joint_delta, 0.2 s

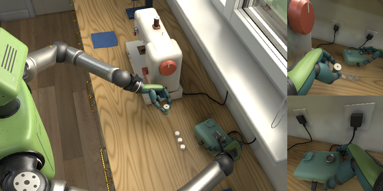R joints 68 25 -82 48 112 -27 14, 757 -103 44, 0 69 -72, 100 0 -1, 96, tips 15 -13 122, 21 106 124, 4 106 124, -12 104 121, -28 101 104. L joints 49 49 -64 110 28 -43 106, 594 100 118, 24 -72 -65, -95 -31 0, 9, tips 15 -30 124, 15 -64 125, 6 -44 64, -10 -41 57, -21 -40 52. Camera 210 -652 1144, 23 62 -75, 94 -35 0

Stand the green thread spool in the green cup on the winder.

R499499502498502499497494t500507502i499496502m500500500r500497501l500501500 L537419500422492464503491t500493499i501507499m500499498r499499499l500499499
